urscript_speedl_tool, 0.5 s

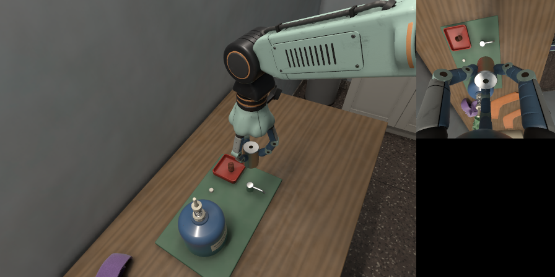R 46 483 399, -1 100 1, 30 1 -96, 31, tips 0 -24 146, 21 12 146, -20 12 145. Camera 706, -9 73 68, 99 12 0

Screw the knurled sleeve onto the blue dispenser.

speedl(in_tool([-0.208, 0.086, -0.066, 0.00, 0.00, 0.00]), a=5)
rq_move(225)
set_thumb([0.000, 0.000, 0.000])
set_index([0.000, 0.000, 0.000])
set_middle([0.000, 0.000, 0.000])
